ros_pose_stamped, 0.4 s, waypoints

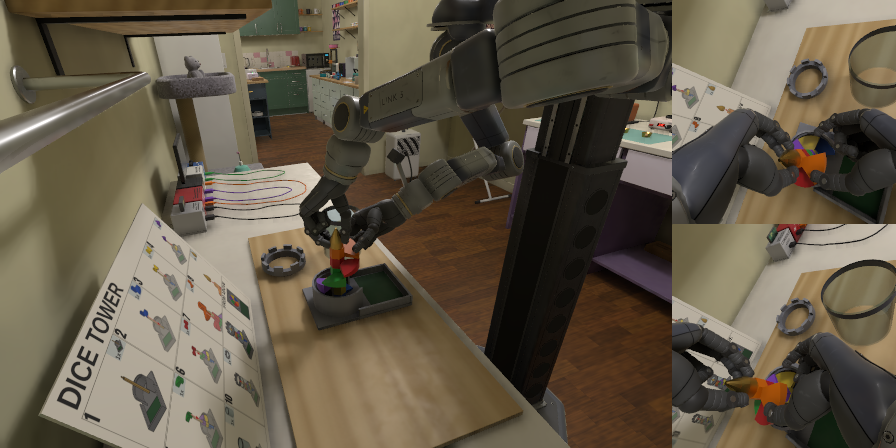R 422 -25 128, 78 47 -42, 33 -87 -36, 35, tips 16 12 124, 15 81 126, 6 43 74, -10 40 66, -21 39 59. L 454 -1 167, -20 16 -97, -75 60 26, 19, tips 16 -29 124, 24 -63 125, 6 -63 125, -10 -42 56, -22 -41 51. Base. Camera 628 560 502, -27 -85 -46, -95 32 -4
right_pose: {position: {x: 0.4218, y: -0.0254, z: 0.1283}, orientation: {x: -0.841, y: -0.058, z: -0.479, w: 0.246}}
right_gripper: {position: 0.0352}
right_thumb: {thumb_x: 0.0165, thumb_y: 0.0121, thumb_z: 0.1239}
right_index: {index_x: 0.0147, index_y: 0.0812, index_z: 0.1258}
right_middle: {middle_x: 0.0064, middle_y: 0.0434, middle_z: 0.0741}
right_ring: {ring_x: -0.0097, ring_y: 0.0401, ring_z: 0.0657}
right_little: {little_x: -0.0214, little_y: 0.0388, little_z: 0.0594}
left_pose: {position: {x: 0.4543, y: -0.0015, z: 0.1672}, orientation: {x: 0.430, y: -0.894, z: -0.118, w: 0.056}}
left_gripper: {position: 0.0188}
left_thumb: {thumb_x: 0.0161, thumb_y: -0.0290, thumb_z: 0.1242}
left_index: {index_x: 0.0241, index_y: -0.0630, index_z: 0.1253}
left_middle: {middle_x: 0.0059, middle_y: -0.0625, middle_z: 0.1254}
left_ring: {ring_x: -0.0098, ring_y: -0.0419, ring_z: 0.0563}
left_little: {little_x: -0.0216, little_y: -0.0409, little_z: 0.0514}
base: {forward: 0.0000, left: 0.0000, turn_left: 0.000}

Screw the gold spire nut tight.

right_pose: {position: {x: 0.4221, y: -0.0266, z: 0.1201}, orientation: {x: -0.846, y: -0.060, z: -0.475, w: 0.236}}
right_gripper: {position: 0.0205}
right_thumb: {thumb_x: 0.0026, thumb_y: 0.0234, thumb_z: 0.1214}
right_middle: {middle_x: 0.0064, middle_y: 0.0434, middle_z: 0.0742}
right_ring: {ring_x: -0.0097, ring_y: 0.0401, ring_z: 0.0656}
right_little: {little_x: -0.0212, little_y: 0.0389, little_z: 0.0585}
left_pose: {position: {x: 0.4529, y: -0.0025, z: 0.1664}, orientation: {x: 0.069, y: -0.989, z: -0.130, w: 0.011}}
left_gripper: {position: 0.0038}
left_thumb: {thumb_x: 0.0147, thumb_y: -0.0440, thumb_z: 0.1195}
left_index: {index_x: 0.0227, index_y: -0.0538, index_z: 0.1224}
left_middle: {middle_x: 0.0059, middle_y: -0.0541, middle_z: 0.1213}
left_ring: {ring_x: -0.0108, ring_y: -0.0429, ring_z: 0.0553}
left_little: {little_x: -0.0212, little_y: -0.0409, little_z: 0.0514}
